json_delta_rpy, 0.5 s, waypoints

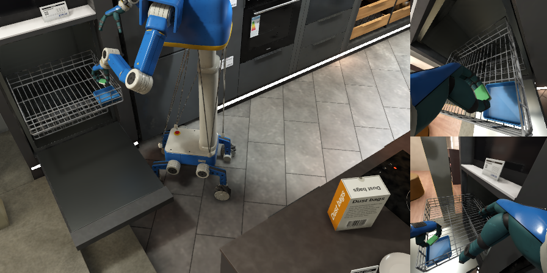R 443 -15 1148, 5 56 -83, 100 -7 1, 96, tips 15 -12 123, 21 106 124, 4 106 125. L 456 187 946, 0 0 -100, -97 23 0, 37, tips 14 -19 124, 21 -71 125, 4 -71 125. Base. Camera -359 1754 2167, 11 -70 -71, -99 -15 0

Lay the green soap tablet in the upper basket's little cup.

{"right": {"position": {"x": -0.8, "y": 0.4, "z": 0.3}}, "left": {"position": {"x": 1.4, "y": -4.6, "z": -90.4}, "rotation": {"roll": -0.1, "pitch": -0.2, "yaw": 0.0}, "grip": 0.23, "thumb": {"thumb_x": 0.2, "thumb_y": -12.8, "thumb_z": -2.1}, "index": {"index_x": -0.5, "index_y": 7.7, "index_z": -2.2}, "middle": {"middle_x": 0.3, "middle_y": 4.5, "middle_z": -0.7}}, "base": {"forward": 0.0, "left": -0.2, "turn_left": 0.0}}
